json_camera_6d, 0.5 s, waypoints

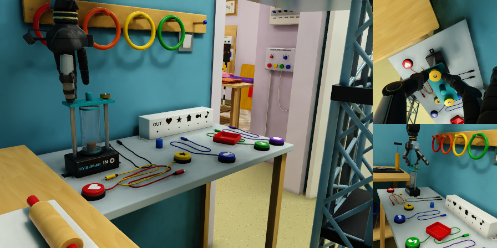R -312 -87 835, -3 96 27, -23 -27 93, 27, tips 0 -26 176, 30 125 157, 0 25 178, -30 125 157. Camera 370, 3 -97 -25
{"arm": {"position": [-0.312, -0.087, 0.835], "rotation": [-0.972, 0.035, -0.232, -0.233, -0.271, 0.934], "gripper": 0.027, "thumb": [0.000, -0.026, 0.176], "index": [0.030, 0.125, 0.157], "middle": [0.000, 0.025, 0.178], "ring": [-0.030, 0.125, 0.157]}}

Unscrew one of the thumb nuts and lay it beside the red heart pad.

{"arm": {"position": [-0.312, -0.087, 0.834], "rotation": [-0.656, 0.179, -0.733, -0.754, -0.199, 0.626], "gripper": 0.007, "thumb": [0.000, -0.012, 0.171], "index": [0.030, 0.114, 0.166], "middle": [0.000, 0.002, 0.169], "ring": [-0.030, 0.114, 0.166]}}
